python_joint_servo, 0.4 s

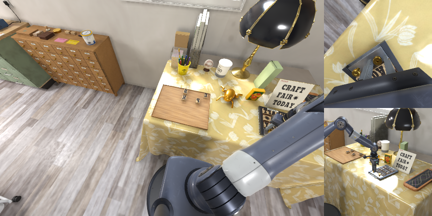R joints 43 64 59 0 57 161, 484 -400 48, 1 -1 -100, 40 91 0, 33. Torso joints 498. Base. Camera 10 171 751, 54 15 -83, 26 -96 0
arm.servo_j([0.756, 1.118, 1.026, -0.002, 0.987, 2.803])
arm.gripper.move(0.033)
torso.move(0.498)
base.move(0.000, 0.000, 0.000)

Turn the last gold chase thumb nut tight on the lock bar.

arm.servo_j([0.758, 1.114, 1.036, 0.001, 0.984, 2.448])
